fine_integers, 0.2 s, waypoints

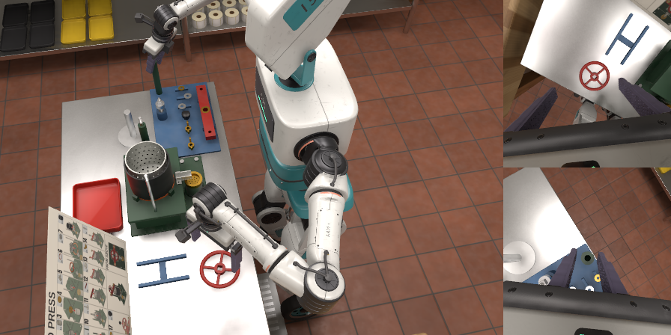R 425 -493 143, 26 -22 -94, -65 -76 0, 42. L 340 300 205, 0 0 -100, 62 -79 0, 128. Base. Camera 387 879 1409, -13 -56 -82, -98 22 1
42477,-49350,14304,27923,-10377,4939,4247,33968,30021,20481,-29687,-10215,31,12800,0,0,0

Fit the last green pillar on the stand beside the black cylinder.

42425,-49370,14082,27944,-10351,4936,4247,33974,30011,20470,-29704,-10220,37,12800,2,2,0
